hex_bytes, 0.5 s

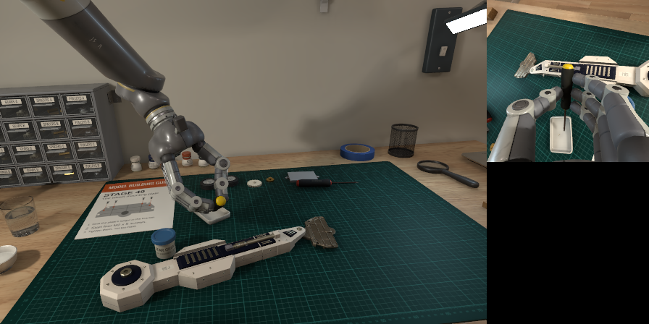R -77 295 554, 50 77 -39, -82 28 -50, 13, tips 0 -21 176, 30 16 178, 0 15 178, -30 16 178. Camera 396, -1 37 93, 100 4 0

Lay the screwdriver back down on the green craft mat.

8B087E78E800800800FF4800800800800800800800800800800800800
